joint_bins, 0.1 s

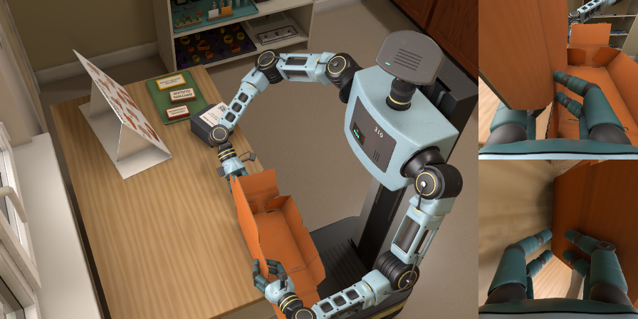R joints 51 57 -77 88 139 -56 -97, 447 -132 50, -6 88 -47, -3 47 88, 18, tips 19 -17 131, 19 17 131, -19 15 130, -19 -17 131. L joints 23 20 -6 68 102 -88 -2, 517 131 85, 7 -98 -16, -100 -7 -4, 0, tips 19 -1 127, 19 -13 130, -19 -10 132, -19 2 127. Torso joints 664. Base. Camera 899 776 1477, -27 -57 -77, -91 41 1

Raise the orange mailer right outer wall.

128 127 128 128 128 128 128 42 128 128 128 128 128 128 128 128 128 128 128 128 129 128 128 126 128 127 127 0 128 128 128 128 128 128 128 128 128 128 128 128 128 128 128 128
